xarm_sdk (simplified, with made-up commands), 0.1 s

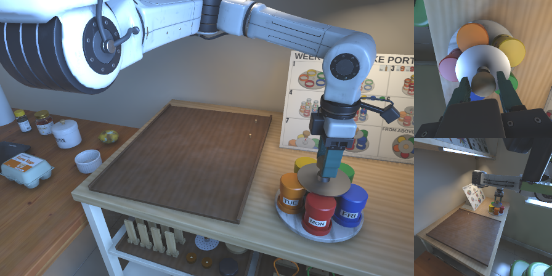R 599 -347 138, 0 0 -100, 98 18 0, 48. Base. Camera 51 -287 531, 79 31 -54, 33 -94 -5
arm.set_servo_cartesian([599.0, -346.7, 138.4, 179.9, 0.0, 100.6])
arm.set_gripper_position(434)
base.move(0.0, 0.0, 0.0)

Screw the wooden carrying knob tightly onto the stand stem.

arm.set_servo_cartesian([599.4, -346.9, 139.2, 179.9, 0.0, 127.2])
base.move(0.2, 0.0, 0.0)
